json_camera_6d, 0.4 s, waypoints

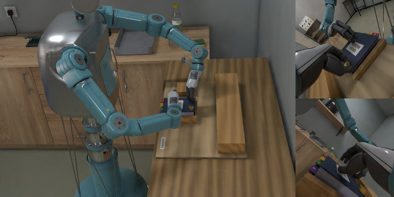R 126 14 2024, 14 15 98, 0 -99 15, 20, tips 16 29 124, 24 64 126, 6 65 125. L 220 -7 2054, 10 81 58, 35 -57 74, 11, tips 20 -33 124, 24 -62 125, 5 -57 124. Base. Camera 2138, -10 -81 -58
{"right": {"position": [0.126, 0.014, 2.024], "rotation": [-0.990, 0.020, 0.143, 0.001, -0.989, 0.147], "gripper": 0.020, "thumb": [0.016, 0.029, 0.124], "index": [0.024, 0.064, 0.126], "middle": [0.006, 0.065, 0.125]}, "left": {"position": [0.220, -0.007, 2.054], "rotation": [-0.932, -0.129, 0.338, 0.348, -0.573, 0.742], "gripper": 0.011, "thumb": [0.020, -0.033, 0.124], "index": [0.024, -0.062, 0.125], "middle": [0.005, -0.057, 0.124]}, "base": [0.000, 0.000, 0.000]}

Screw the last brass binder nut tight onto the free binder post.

{"right": {"position": [0.127, 0.019, 2.027], "rotation": [-0.989, 0.019, 0.145, 0.003, -0.989, 0.150], "gripper": 0.034, "thumb": [0.012, 0.016, 0.126], "index": [0.024, 0.064, 0.126], "middle": [0.006, 0.065, 0.125]}, "left": {"position": [0.220, -0.007, 2.054], "rotation": [-0.932, -0.129, 0.338, 0.348, -0.573, 0.742], "gripper": 0.000, "thumb": [0.011, -0.057, 0.114], "index": [0.021, -0.047, 0.120], "middle": [0.005, -0.051, 0.121]}, "base": [0.000, 0.000, 0.000]}
